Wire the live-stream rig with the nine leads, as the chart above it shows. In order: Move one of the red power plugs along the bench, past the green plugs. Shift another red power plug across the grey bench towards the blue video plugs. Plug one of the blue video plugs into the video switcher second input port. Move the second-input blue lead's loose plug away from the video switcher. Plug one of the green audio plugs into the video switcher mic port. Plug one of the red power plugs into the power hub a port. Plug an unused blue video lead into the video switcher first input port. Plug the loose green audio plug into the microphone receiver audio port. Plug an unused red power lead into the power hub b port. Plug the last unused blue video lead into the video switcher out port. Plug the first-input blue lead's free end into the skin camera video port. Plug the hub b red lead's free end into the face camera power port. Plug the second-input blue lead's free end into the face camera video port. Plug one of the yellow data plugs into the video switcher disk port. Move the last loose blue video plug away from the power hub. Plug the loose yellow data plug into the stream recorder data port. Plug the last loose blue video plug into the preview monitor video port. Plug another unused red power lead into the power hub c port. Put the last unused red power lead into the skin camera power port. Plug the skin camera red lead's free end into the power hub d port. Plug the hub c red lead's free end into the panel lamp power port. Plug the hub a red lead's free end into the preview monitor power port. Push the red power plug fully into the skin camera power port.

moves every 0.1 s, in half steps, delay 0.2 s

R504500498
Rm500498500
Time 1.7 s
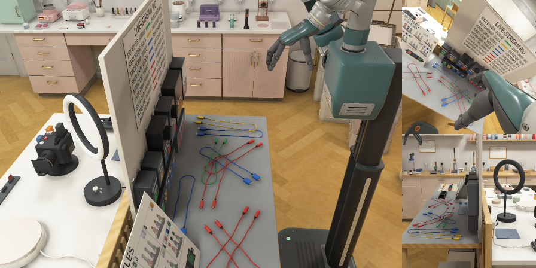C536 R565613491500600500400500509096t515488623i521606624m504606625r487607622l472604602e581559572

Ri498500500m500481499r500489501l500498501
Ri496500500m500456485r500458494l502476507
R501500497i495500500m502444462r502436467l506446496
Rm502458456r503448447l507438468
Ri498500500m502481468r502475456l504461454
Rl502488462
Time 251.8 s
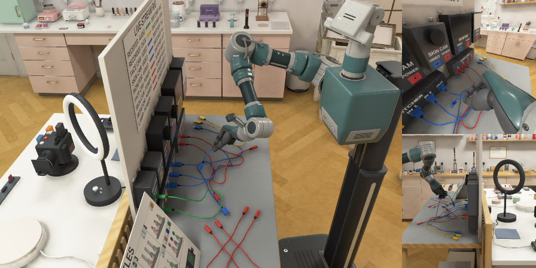C536 R510703511440579490483500598000t515540625i517552626m507545563r490542556l478541551e534624557

R528500490500472500500
R528502488500474500500
R528502488500474500500
R529506486500472500500
R530508483500472500500
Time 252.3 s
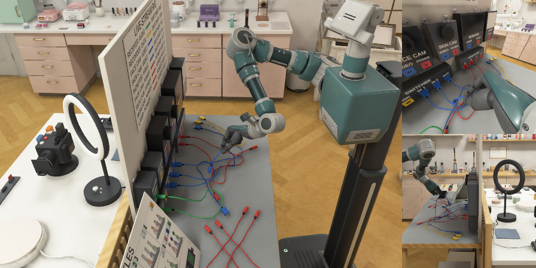C536 R517703508444579475459500591000t515540625i517552626m507545563r490542556l478541551e535621558

R531508481500472500500
R532510478500474500500
R530510479500474500500
R530510479500472500500
R530510479498472501500
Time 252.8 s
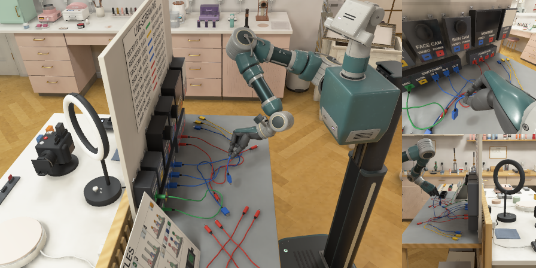C536 R525706503453579462437500578000t515540625i517552626m507545563r490542556l478541551e535620558

R531510481500472500500e495522509
R531514481500474500500e491532515
R532522482500474500500
R532536489500478500500e490544498
R532554500e484578502
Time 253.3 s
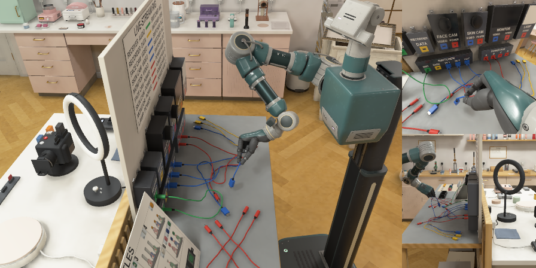C536 R533709498464579451420500560000t515540625i517552626m507545563r490542556l478541551e534624558

R537562515498496501500e485586500
R541558526
R547552530
R551550533503502501500
R549546534503504501500e500564474
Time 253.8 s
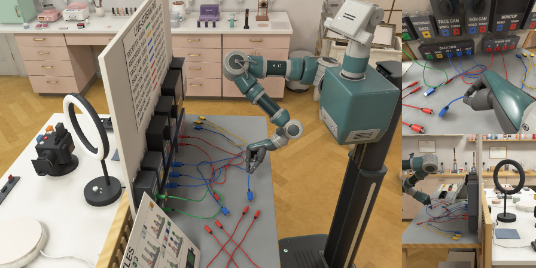C536 R543723501468579447415500553000t515540625i517552626m507545563r490542556l478541551e530641557

R545540529500506500500e503554466
R534528518500506500500e502538473
R516514508
hold
R502500499
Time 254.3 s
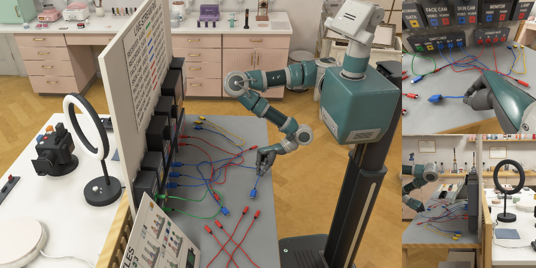C536 R553733509466579449417500556000t515540625i517552626m507545563r490542556l478541551e530657550

hold
hold
Rr500501500
Rt502516493i503484493m500500502r500500501l500500501
Rt500500498i500501498m500499507r500499504l501498503
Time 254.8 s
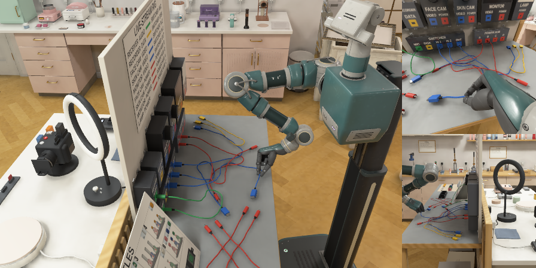C536 R553734509466579449417500556000t515540625i517552626m507545563r490542556l478541551e530657550

Rt499487499i497514499m500500508r500498508l501497506
Rt498484500i496517500m500500506r500499505l501498507
Rt499483501i496516500m500500506
Rt500493500i499507500r500500502
Rt500499500i499501500
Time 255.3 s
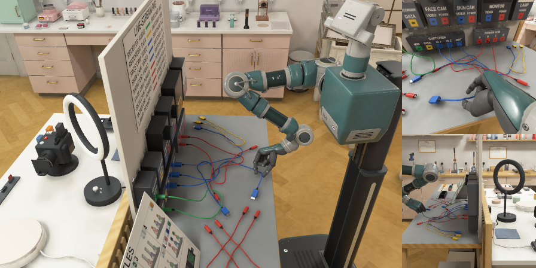C536 R553734509466579449417500556011t515529624i516565625m507544571r490541563l479539558e530657550

Rr500500502l500500501
Rr500500502
R501498497i500499500
R491486493r500499501
R477472486
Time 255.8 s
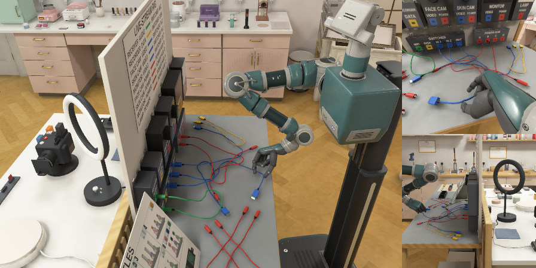C536 R553734509466579449417500556016t515525624i515569625m507544574r490541565l479539560e530657550

R463458479
R454448473
R455444475e503432544
R462450481e507446543
R478468490
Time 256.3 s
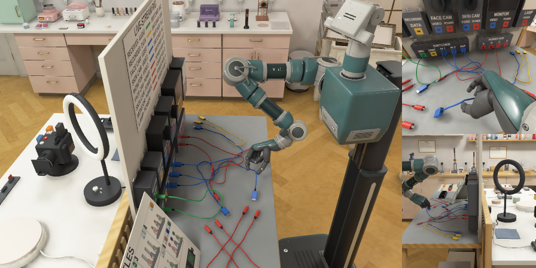C536 R544724504466579449417500556016t515525624i515569625m507544574r490540566l479539560e530645553

hold
R501498497
R501500497
hold
hold
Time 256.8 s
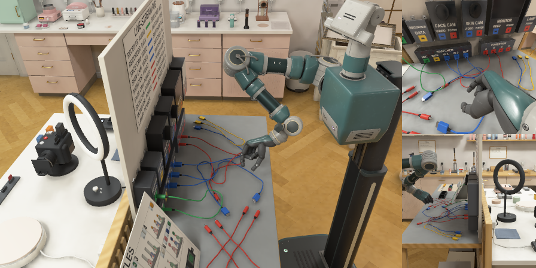C536 R540718502466579449417500556016t515525624i515569625m507544574r490540566l479539560e531637559

B498499502
B489494511
B475486524
B462478536
B454473543
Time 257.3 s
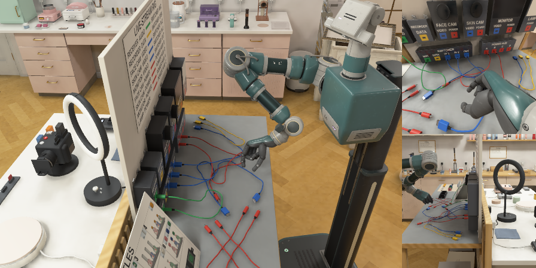C536 R542719502467579449416500554016t515525624i515569625m507544574r490540566l479539560e532637558

B452471545
B455473541
B465479533
B479488521
hold
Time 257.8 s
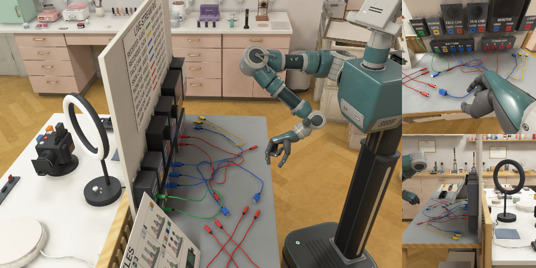C536 R567718506475579444409500541016t515525624i515569625m507544574r490540566l479539560e547638559

hold
hold
hold
hold
hold
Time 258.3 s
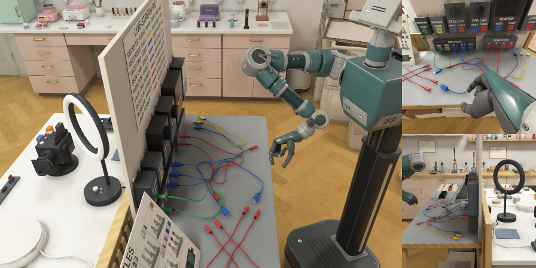C536 R569719505476579444408500539016t515525624i515569625m507544574r490540566l479539560e550638559

hold
hold
R488508481500504500500t500501500i500499500
R474516463500510500500t500502500i500497500
R463524448502514499500t500509498i501491498m500500498r500500499l500500498
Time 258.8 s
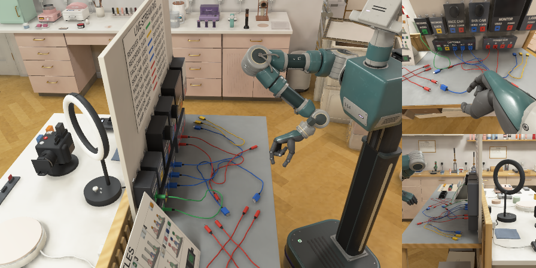C536 R569719506476579444408500539016t515525624i515569625m507544574r490540566l479539560e550638560

R458528441502516499500t500501500i500498500m499500500r500501500l501500500
R457526444502516499500t501508498i501492498m500500499r500500499l500500499
R461524449502514499500t500498501i499503501m500500501r500500501l500500501
R467520457500512500500t501505499i501495499m500500499r500500499l500501500
R475516467500508500500t499496501i499504501m500500501r500500501l500500501
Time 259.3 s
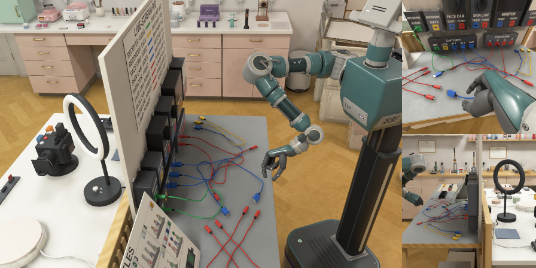C536 R558725492469580448414500551006t515532623i516561624m506544573r490540565l479539559e550642553

R488508481500504500500t500497501
hold
hold
hold
hold
R502500499
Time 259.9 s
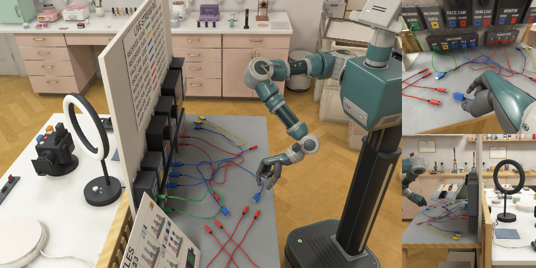C536 R554728487467580450417500555011t515528625i515565625m507544574r490540566l478539560e551645549

R500500500
hold
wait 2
R498504486
R495510472
R495516467e504524483
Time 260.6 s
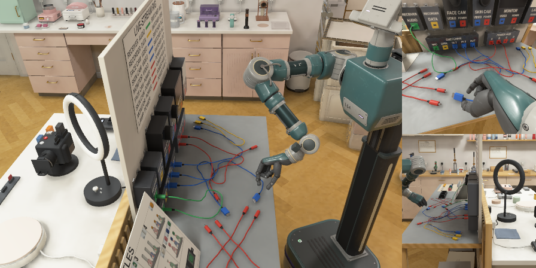C536 R553728487467580450417500555011t515528625i515565625m507544574r490540566l478539560e551645549

R497518473e501538497
R498516484e502534499
R498516494e502522499
R499512498
R498510501
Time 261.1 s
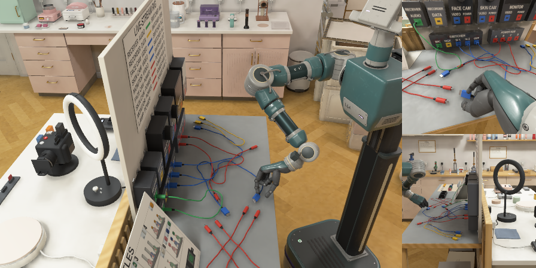C536 R551732480467580450417500555011t515528625i515565625m507544574r490540566l478539560e552652547

R495506504
R493506505
R493506505
R495504504
R497502503
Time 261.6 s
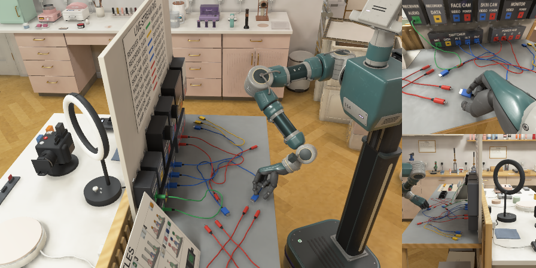C536 R550735481467580450417500555011t515528625i515565625m507544574r490540566l478539560e551653548

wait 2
Ri500502501
hold
R499500503500504500500
R492502508i500502500
R490506508500504500500i499502500
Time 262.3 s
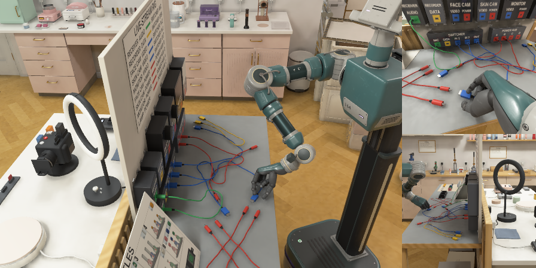C536 R549735482467580450417500555011t515528625i515564626m507544574r490540566l478539560e551653549

R494510507i499503500
R500514504i499502500
R501512502
R500508500i500499500
R502506499
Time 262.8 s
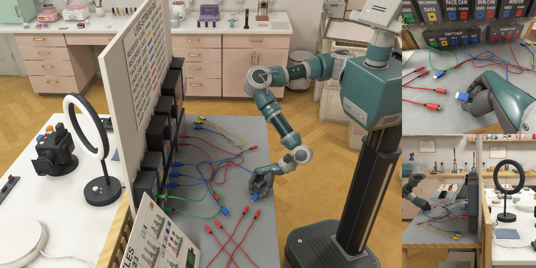C536 R547738484466580451418500557012t515528625i515567625m507544574r490540566l478539560e551654550

hold
Rt499500500
hold
Ri500499500
R502502499503498501500t498500500
R503498497509496511500
R505494496514492522500
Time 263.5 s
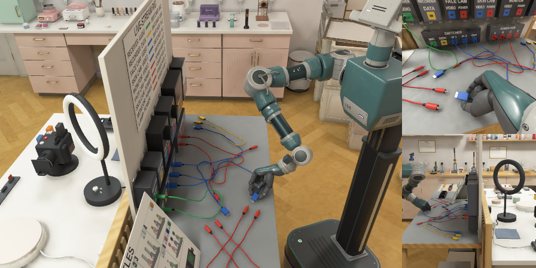C536 R547738484466580451418500557011t516528625i515566626m507544574r490540566l478539560e551655550

R505492496517490525500
R507494497518490527500t498500499
R507496497515492526500t498500499
R507498497514494522500t500500499e512516471
R506498498508496514500t501500501e506518489
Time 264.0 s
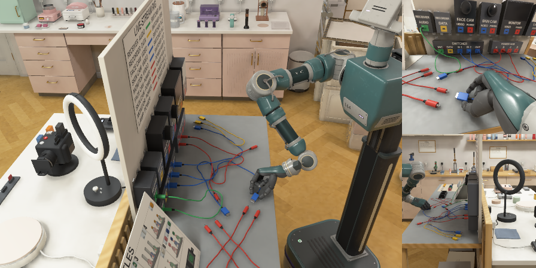C536 R547737484454578458416477549011t515529624i515565626m507544574r490540566l478539560e553655542

Rt501500501
hold
hold
hold
R497502499497500493500t500505500i500495500
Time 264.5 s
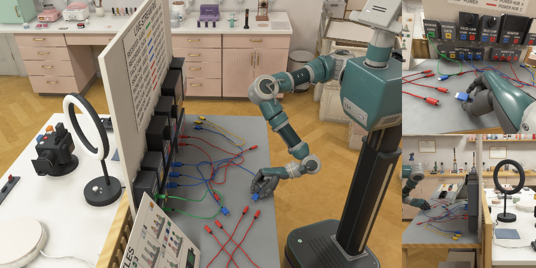C536 R547737484448576460417468546011t515529625i515565626m507544574r490540566l478539560e555658539

R495506498492502486500
R497504499494502490500t500505500i501494500
Rt500503499i501495499l501500499
R502502499t499507498i501491497m500500497r500500497l501501498
Rt499508497i501490496l501500497
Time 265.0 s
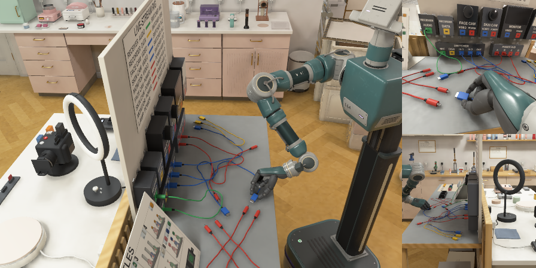C536 R547737484453577457416475548007t516532625i515563626m507544574r490540566l478539560e554657541

Rt499510497i501489496m500500497r500500497l501500497
Ri502489497m500500497r500500497l501500497
Rt499509498i501491498m500500497r500500497
R502502499499500498500t499510497i502490497m500500497r500500497l500500498
R500502500498500494500m500500497r500500497l500500498
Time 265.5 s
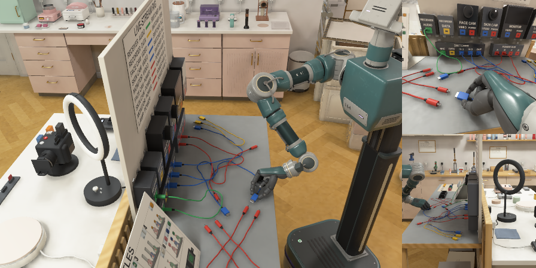C536 R547737483453577457416475548006t516532624i515562625m507544570r490540562l479539556e554657542

R498504501494500490500i502489497m500500497l500500498
R498504501491500484500m500500497r500501497l500501498
R496504502490500482500
R496504502490500482500m500500497l500501498
R498504501491500484500e492506538
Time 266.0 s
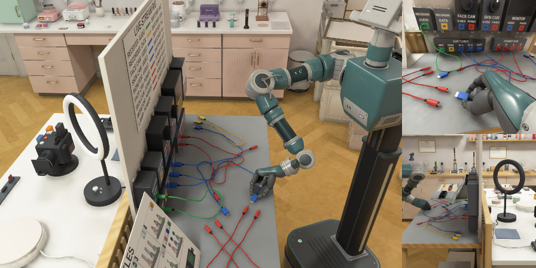C536 R546738484460579453414486549006t516532624i516563626m507544566r490540558l479540553e552656545

R498504501492500486500m500501498r499501499l500501499e493516542
R500504500494500490500e496520536
hold
Rr500502499l500501500
hold
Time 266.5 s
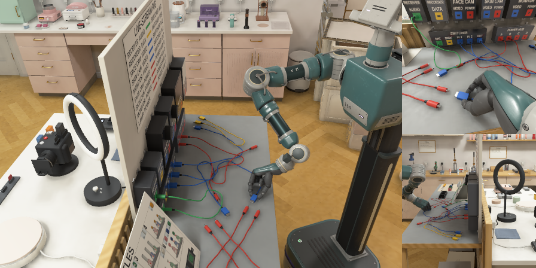C536 R546738484469580448413499550006t516532624i516562626m507545563r490541557l478541551e550657555

hold
Rt499515495i502483494m500500501r500500501
R502502499t501523492i504476490l501499501
Rt501525491i504475489l501500500
Rm500500499r500500499
R502500499
R502498499t502524491i498475489
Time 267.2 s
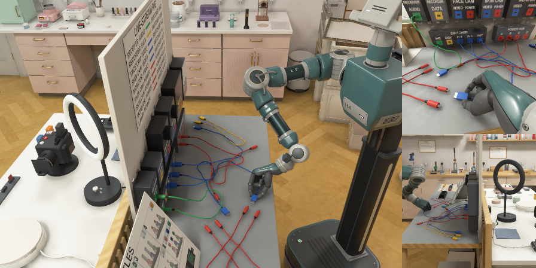C536 R546738484470580447413500550005t516533624i521561626m507545564r490543557l478542552e550658556

R503494501
R503486501t505525491
R502466499t505522493i503479492
R500446500500502500500t504515496i502486496r500501499
R490428508500508500500t503512497i502488497
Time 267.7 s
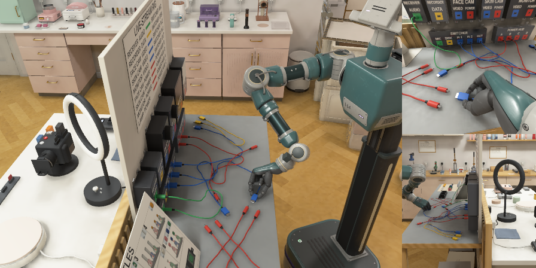C536 R546737484470580448413500550006t514532624i515561625m507545563r490543556l479542551e550657556

R477418518500516500500
R467416529500526500500t501512496i502487496
R459418537500532500500
R455418538500534500500t500513496i502486495
R453418539501534502500t500512497i502487496
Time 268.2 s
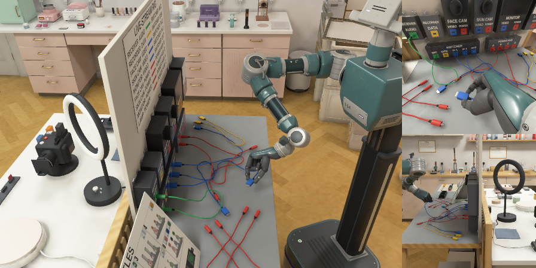C536 R541719488464580451419500559006t517532625i515562626m507545563r490543556l478542551e549646562

R455420538501534502500
R454422536501534502500t501513496i502488496e509442516
R453424537500536500500e515428509
R453428537500536500500t501514496i502486496e519424503
R451444540501536502500t501512496i502487496e515448505
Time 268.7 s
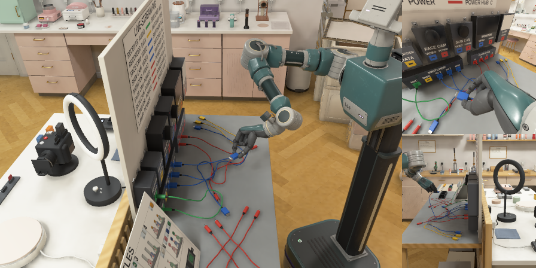C536 R529699498452580463439500579007t516532625i515562626m507545563r490543556l479542551e550633569

R451462540501536502500e512462497
R450482540500538500500e508476492
R449490539501538502500e502492490
R450502540501536502500
R450510540500536500500
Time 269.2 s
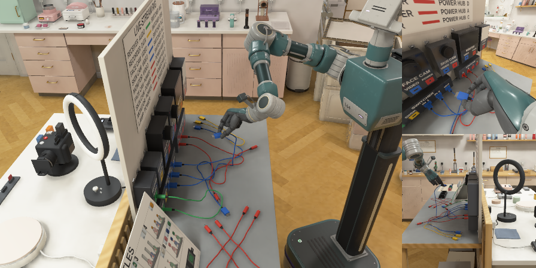C536 R513685510442579483472500596006t516532624i515562626m507545563r490543556l479542551e554619570

R447530539500536500500
R446548536501532502500
R441554525501522502500
R441546514501510502500t501515496i503485495
R447532507t501517495i503482494
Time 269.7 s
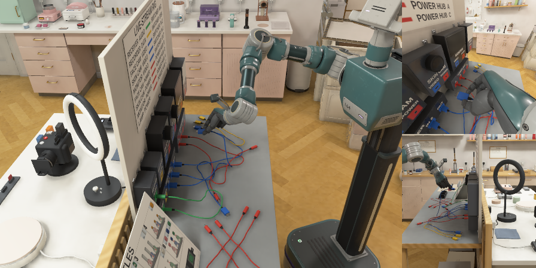C536 R498690522439579502504500600006t516532624i515562626m507545563r490543556l479542551e552626567

R457516505t501520494i503480493
R477504501t501522492i503478491
R496500500500500500500t501520493i503480492
R504498498t501512497i502487496
hold
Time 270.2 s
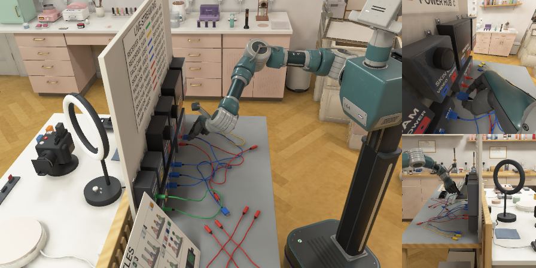C536 R485698524439579505509500600006t516532625i515562626m507545563r490543556l479542551e550633562

hold
Rt501513496
hold
R504498498
hold
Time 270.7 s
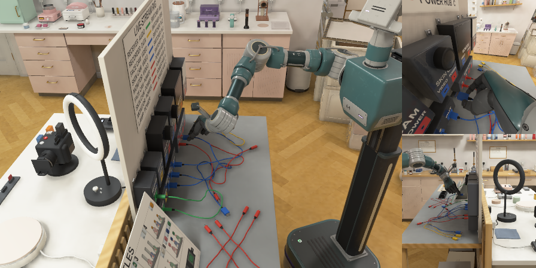C536 R485698524439579506509500600007t516532625i515562626m507545563r490543556l479542551e550633562

hold
R487494501504498505500
R473490503508496508500
R470494502505498507500
R477498501
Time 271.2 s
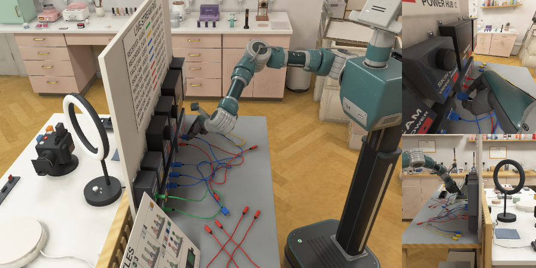C536 R483697525437577506508498600006t516532625i515562626m507545563r490543556l479542551e550633562

R484498502
R490498502
R494498502502500504500
R498500501500498506500
R500500500t501513496i502486495
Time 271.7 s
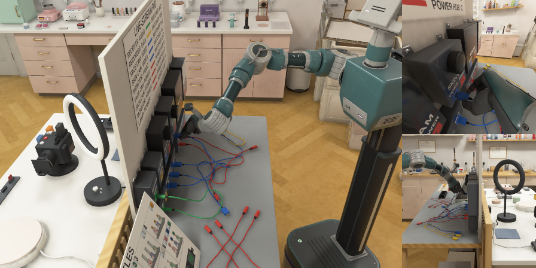C536 R477697525435576507508497600006t515532625i515562626m507545563r490543556l479542551e550635559

Rt502516495i503484494
Rt502518494i503481493
Rt503521493i504480493
Rt503523491i504478491
Rt504525490i504475490
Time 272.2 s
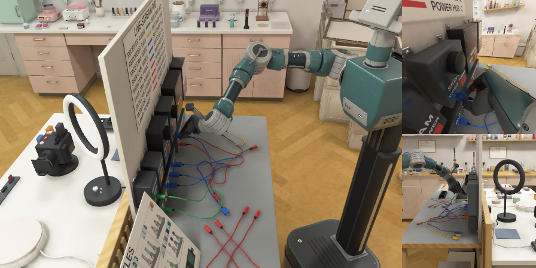C536 R477697526434575507507497600006t514532625i515561625m507545563r490543556l479542551e550635560

hold
Rt504524491
Rt506522492i498475489
Rt510514496i495482493
Rt511510498i495488495
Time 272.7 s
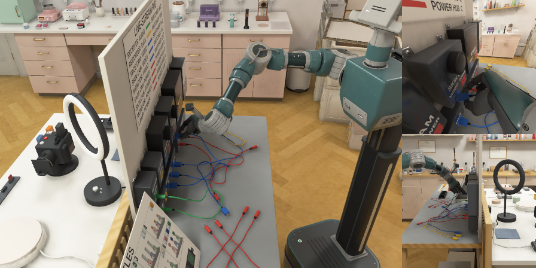C536 R476697526434575507507497600003t510535623i524560626m507545563r490543555l479542551e550635560

Ri499488496
R503498501i501489496
R502498504t503517495i502487496
Rt502519494i503485495
Rt502521493i503483494
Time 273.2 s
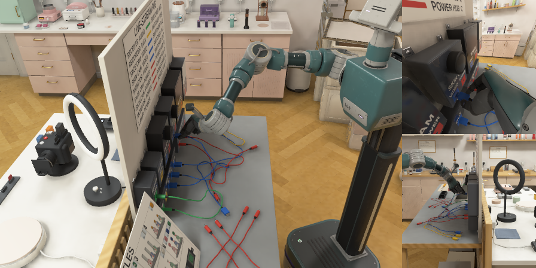C536 R477697525434574506507497600007t518531625i515561625m507545563r490543555l478542551e550635560

Rt503523491i504480492
R500500500t503525491i503477491
Rt503526490i503476490
hold
hold
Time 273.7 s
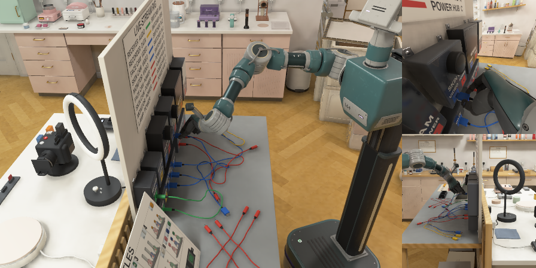C536 R476697526434575506507497600006t517532625i515561626m507545563r490543555l479542551e550635560

Rt506522492i495475489
R498498496t511524490i493471485
R494498496t514518493i494476488
R492498497t512518494i500481493
R491498499t512524491i504480492
